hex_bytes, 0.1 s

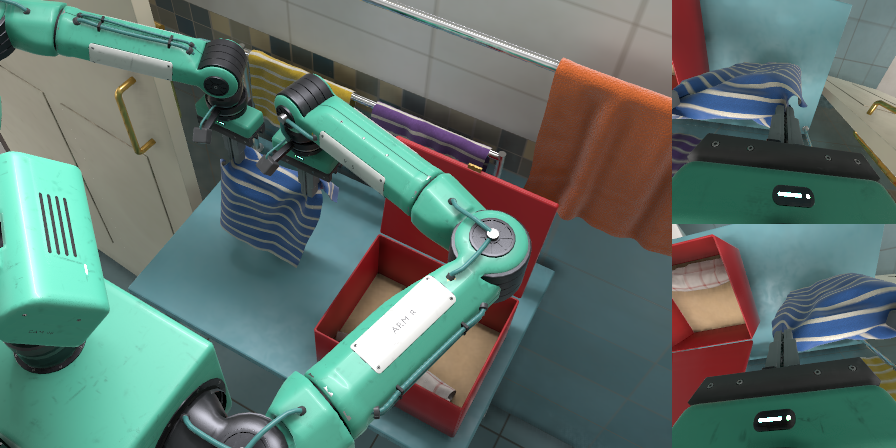R -62 1039 804, -1 100 0, -86 -1 51, 2. L -196 1040 882, -1 100 -1, -85 0 52, 2. Base. Camera 1328, -1 82 57, 100 1 0

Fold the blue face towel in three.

7FD80789D8097F880EFFF7F2807896800800800FFF800800800
